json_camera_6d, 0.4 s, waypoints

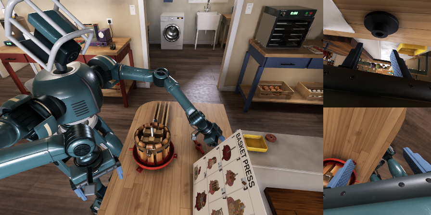R -185 243 513, 4 79 61, -83 36 -42, 106. L 310 196 807, 69 69 19, 37 -57 73, 59. Base. Camera 1504, -2 -79 -61
{"right": {"position": [-0.185, 0.243, 0.513], "rotation": [0.551, 0.492, -0.674, -0.834, 0.359, -0.419], "gripper": 0.106}, "left": {"position": [0.310, 0.196, 0.807], "rotation": [-0.617, 0.438, 0.654, 0.371, -0.571, 0.732], "gripper": 0.059}, "base": [0.000, 0.000, 0.000]}

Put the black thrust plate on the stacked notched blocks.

{"right": {"position": [-0.185, 0.243, 0.514], "rotation": [0.551, 0.492, -0.674, -0.834, 0.359, -0.419], "gripper": 0.106}, "left": {"position": [0.307, 0.227, 0.829], "rotation": [-0.606, 0.448, 0.657, 0.370, -0.573, 0.731], "gripper": 0.059}, "base": [0.000, 0.000, 0.000]}
